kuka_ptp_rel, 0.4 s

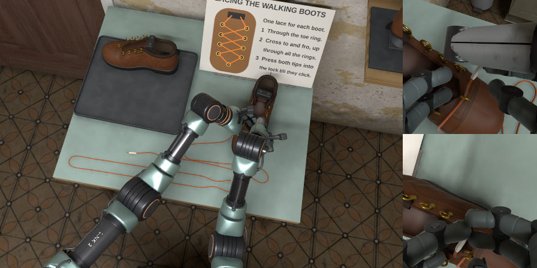R joints 54 -17 77 -25 -97 153, 725 -153 880, 56 -16 -81, -76 -49 -43, 0, tips 0 -8 129, 12 4 130, -12 6 131. L joints 74 -20 35 25 -82 47, 721 -109 887, 24 -61 -75, -90 -43 5, 36, tips 0 27 146, 12 -26 146, -12 -26 147. Torso joints 489. Base. Camera 184 -111 2144, 34 11 -93, 34 -94 1

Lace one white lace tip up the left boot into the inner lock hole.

R: GRIP(0.1)
L: PTP_REL {A1 -0.15, A2 0.11, A3 0.31, A4 0.02, A5 -0.20, A6 -0.03}
L: GRIP(36.2)
